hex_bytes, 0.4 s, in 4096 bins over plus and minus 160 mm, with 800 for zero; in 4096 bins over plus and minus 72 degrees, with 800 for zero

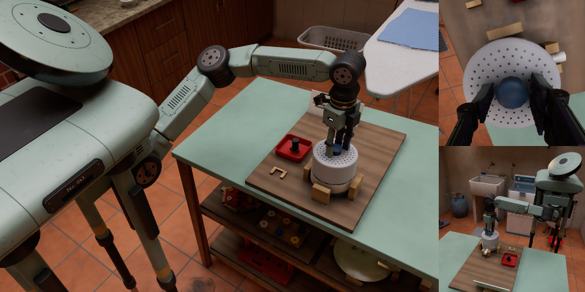R 257 694 752, 0 100 0, 79 0 61, 44. Camera 1696, -7 66 75, 99 10 0

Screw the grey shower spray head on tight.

8038027F88018017F6D4A
